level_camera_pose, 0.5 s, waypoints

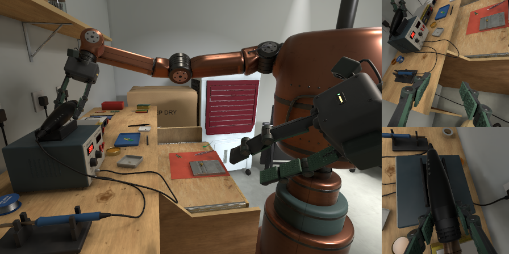R -404 151 663, -19 83 -52, -93 -33 -19, 44. L 111 159 308, -60 63 50, 77 61 15, 64. Camera 449, 0 29 96, 100 -1 0
R399538416481583448407467481044 L528540327440563550577561515064

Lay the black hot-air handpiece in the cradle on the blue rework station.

R399540416481583448407467481034
